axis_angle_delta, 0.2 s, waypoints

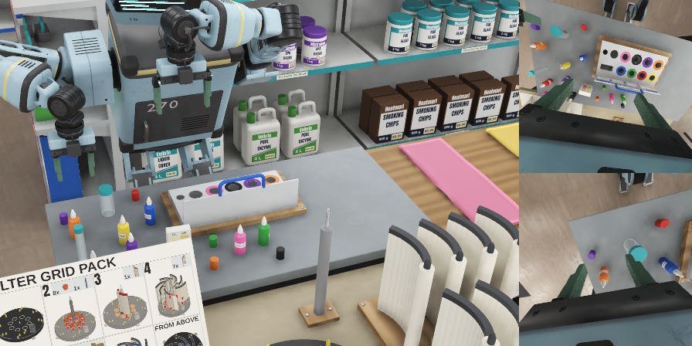R 341 -338 136, 0 -2 -100, -1 100 -2, 70. L 427 -65 335, 0 0 -100, 0 100 0, 110. Base. Camera 1914 -424 1142, -78 30 -55, 34 94 2

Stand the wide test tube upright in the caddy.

right position: 1.2 4.0 -1.6; rotation: 0.93 0.08 -0.35 0.7; gripper: 6.4
left position: 0.0 0.0 0.0
base: 0.0 0.0 0.0
